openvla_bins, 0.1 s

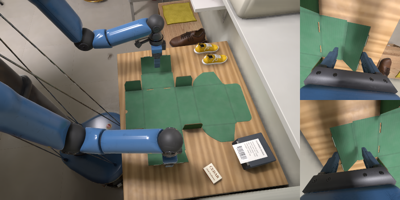R 70 220 768, 4 44 90, -7 -89 44, 71. L 34 -213 1005, 4 51 86, -8 -86 51, 71. Base. Camera 868, -4 -48 -88

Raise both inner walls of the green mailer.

128 121 128 128 129 128 189 128 131 122 127 128 127 190 128 128 128
